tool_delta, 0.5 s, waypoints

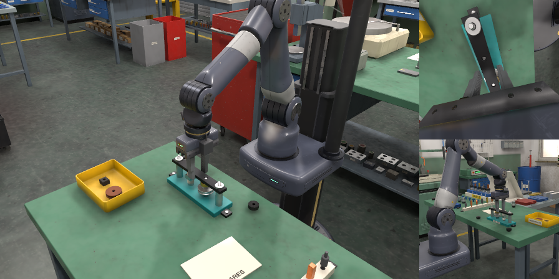R -29 574 806, 0 100 0, 74 0 67, 36. Base. Camera 1475, 0 51 86, 100 -1 0

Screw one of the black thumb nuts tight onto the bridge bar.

R467516469501499500504 B500500500
